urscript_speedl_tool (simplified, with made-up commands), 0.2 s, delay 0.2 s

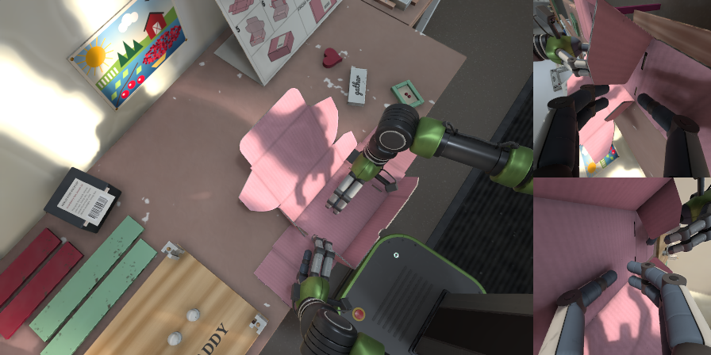R 139 795 195, -55 55 -63, -35 -84 -42, 14, tips 0 -16 145, 12 15 146, -12 16 147. L 79 772 86, 13 49 86, -40 82 -40, 39, tips 0 30 146, 12 -26 147, -12 -26 147. Base. Camera 826, -3 95 32, 100 3 0

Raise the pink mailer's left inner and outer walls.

right: speedl(in_tool([0.000, 0.000, 0.000, 0.00, 0.00, 0.00]), a=5)
right: rq_move(211)
right: set_thumb([0.000, 0.000, 0.000])
right: set_index([0.000, 0.000, 0.000])
right: set_middle([0.000, 0.000, 0.000])
left: speedl(in_tool([0.014, 0.048, -0.109, -0.25, -0.78, -0.74]), a=5)
left: rq_move(153)
left: set_thumb([0.000, 0.000, 0.000])
left: set_index([0.000, 0.000, 0.000])
left: set_middle([0.000, 0.000, 0.000])
set_base([0.000, 0.000, 0.00])
